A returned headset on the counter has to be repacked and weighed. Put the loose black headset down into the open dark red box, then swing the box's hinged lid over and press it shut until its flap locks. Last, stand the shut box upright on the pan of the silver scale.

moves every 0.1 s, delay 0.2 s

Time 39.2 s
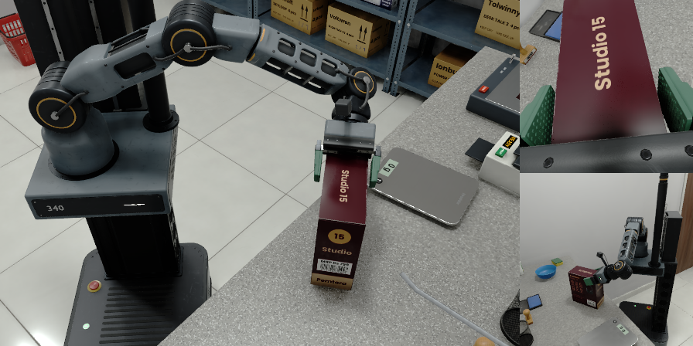C544 R540669416485543411401501517094e468615462

hold
R501499501
hold
R500500500
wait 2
R500500500500500501479
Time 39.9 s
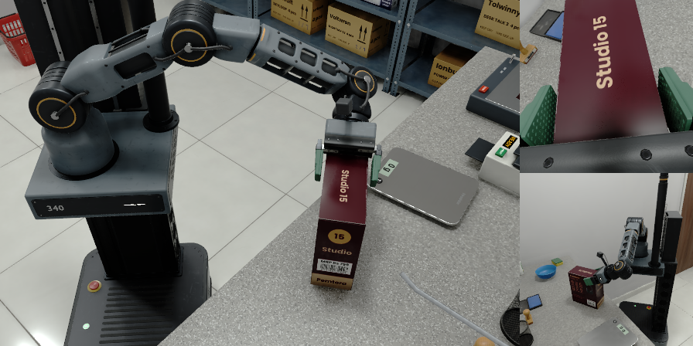C544 R540669417485544411401501517094e468616463

hold
hold
hold
hold
hold
hold
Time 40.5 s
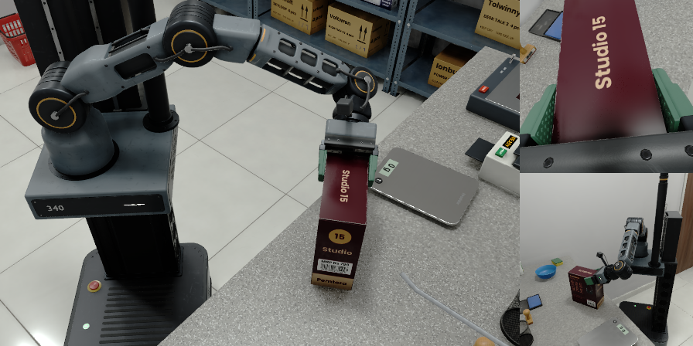C544 R540669417485543411401500517080e468616463

hold
R499490500
R500480501
R505471504500497499500
R511470509499493500500
R519479515499488500500
R525492519499484500500
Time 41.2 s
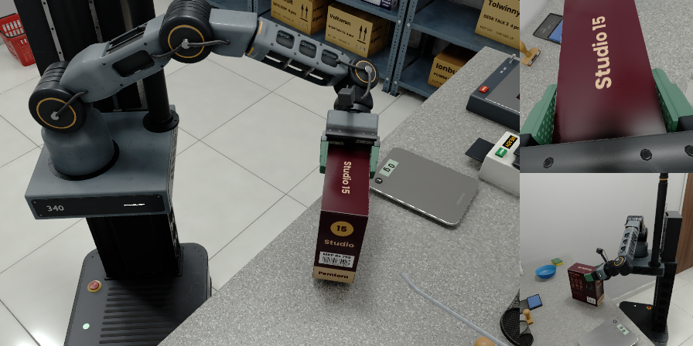C544 R541662417487544411401500515079e467613463

R528499521499482500500
R528500522499482500500
R528500522500483500500
R528500522500482500500
R528501522499482500500
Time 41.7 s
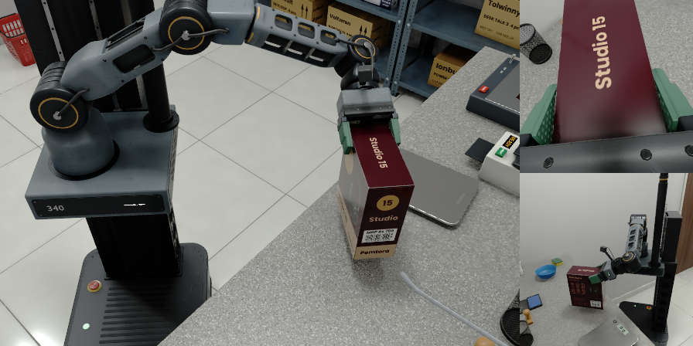C544 R554657427512543411401500487079e466612467

R528501522499482500500
R528501522500482500500
R527500523500482500500
R527500523499483500500
R527500523499483500500
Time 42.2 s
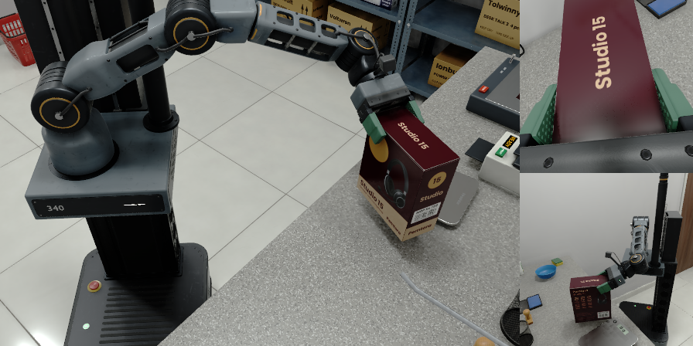C544 R569658439540544420411500455079e467614471

R527501523500482500500
R527500523500482499500
R525501522499483499500
R523504520499485500500
R516509513500490500500
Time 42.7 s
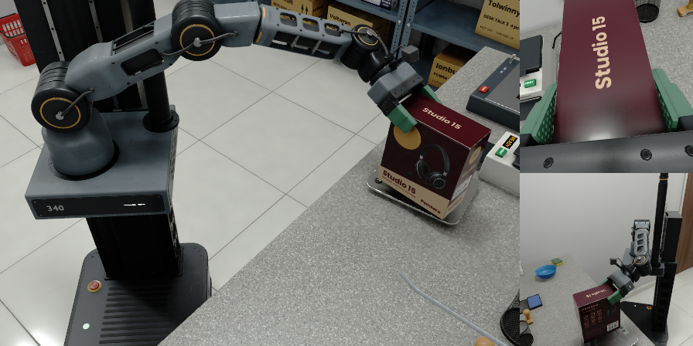C544 R584659452564544437430500429079e469619473

R508513507500494500500
R503513502
R501509500
hold
hold
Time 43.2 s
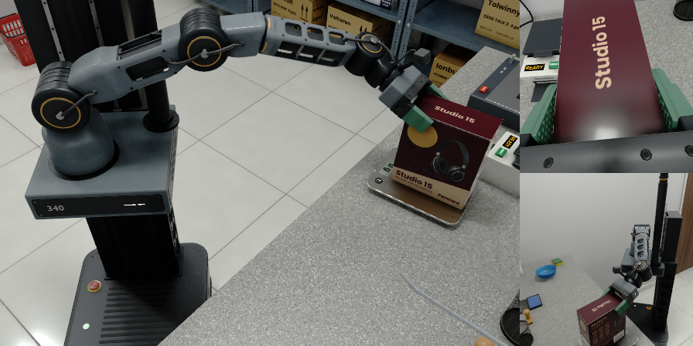C544 R591664458574544448443500418079e472625473

R499499500
hold
hold
R500500500
R500501500500500499500
R499502500
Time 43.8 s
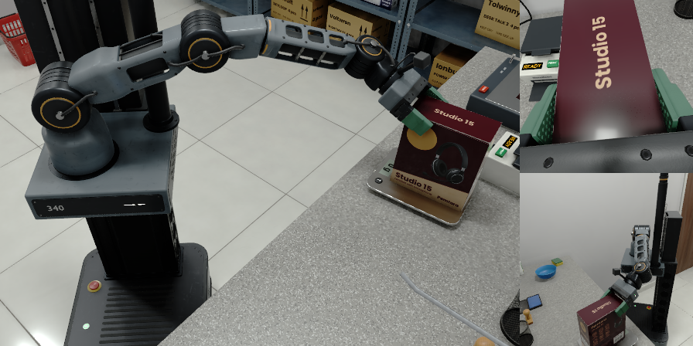C544 R591665458574544448443500418079e472626473

R500499500
hold
hold
hold
hold
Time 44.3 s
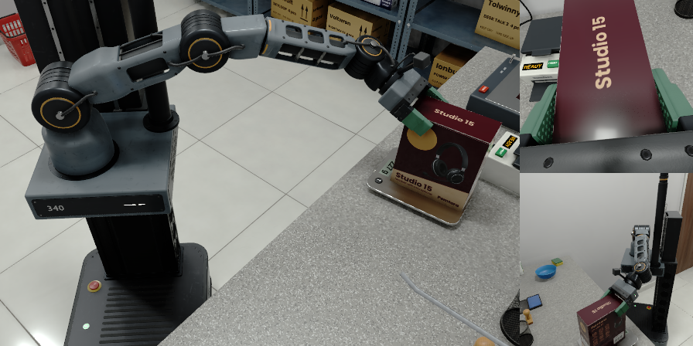C544 R591665458574544448443500418079e472626473

hold
R500500500500500500515
hold
hold
hold
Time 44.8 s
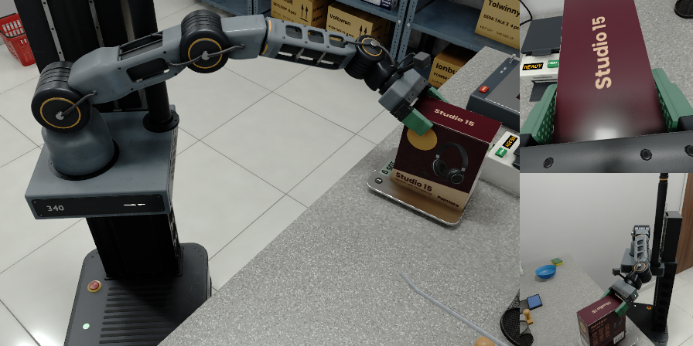C544 R591665458574544449443500418079e472626473

hold
hold
hold
hold
R494491503
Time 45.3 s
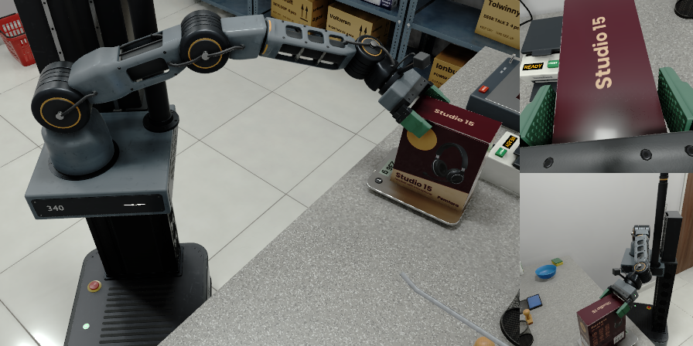C544 R592665458574544448443500418094e472626473

R489482507
R483472511
R479468512
R471468510
R464472506
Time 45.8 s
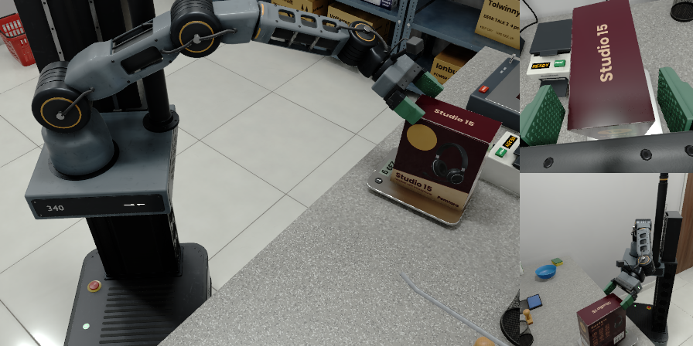C544 R586656461574543449443500418094e468618474

R460476502
R461480501
R469486500
R479491499
R490496499
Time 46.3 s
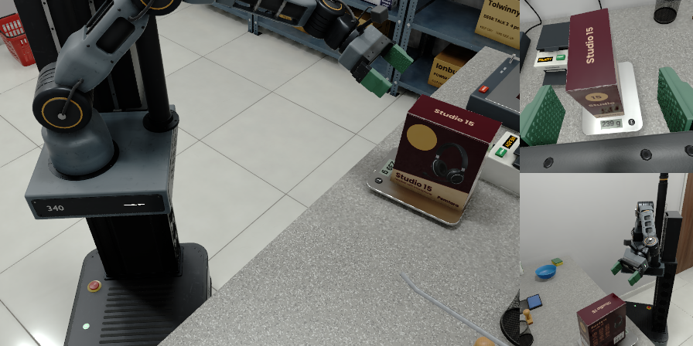C544 R567643464574543449443500418094e452596474

R497498500
hold
hold
hold
hold
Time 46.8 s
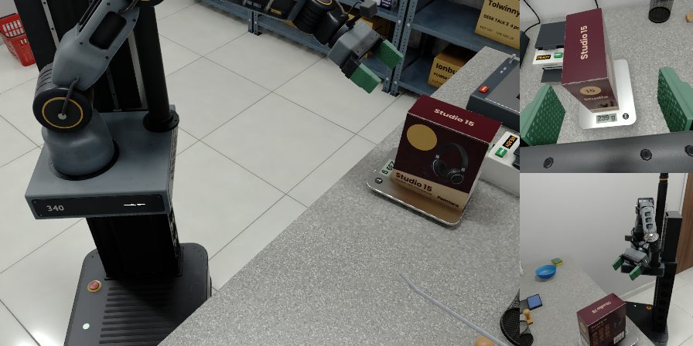C544 R563641464574544448443500418094e447592473

hold
hold
hold
hold
hold
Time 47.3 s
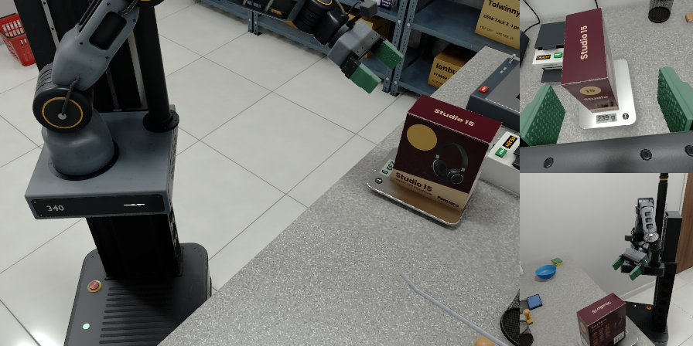C544 R563641464574544448443500418094e447592473

hold
hold
hold
hold
hold
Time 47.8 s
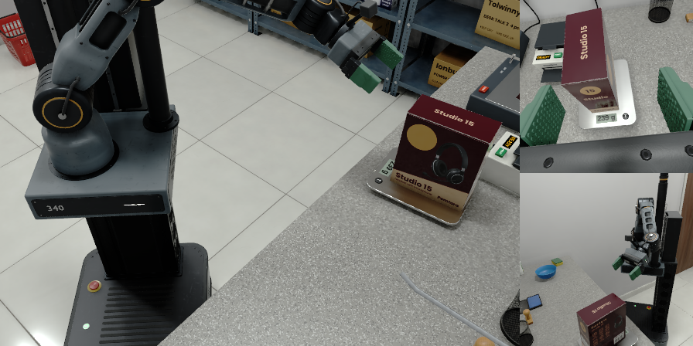C544 R563641464574544448443500418094e447592473

done
